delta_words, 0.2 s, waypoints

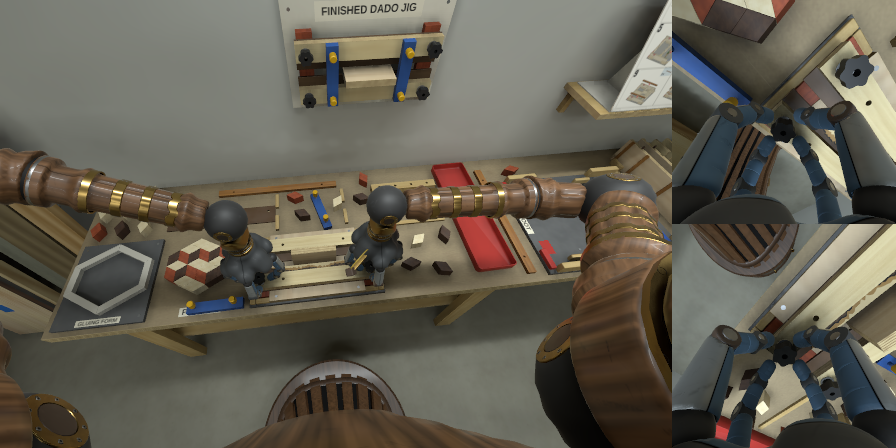R 102 734 345, 0 100 0, -10 0 99, 44, tips 0 -32 179, 32 0 179, 1 32 179, -32 0 179. L -216 735 308, 0 100 0, -12 0 99, 45, tips 0 32 178, 32 -1 179, 0 -32 179, -32 0 179. Base. Camera 786, 0 83 55, 100 0 0

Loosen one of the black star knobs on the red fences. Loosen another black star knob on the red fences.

R down 1 cw 22 open 1t500500500i500500500m500500500r500500500 L right 0 cw 22 open 1t500499500i499500500m500500500r500500500 B500500500
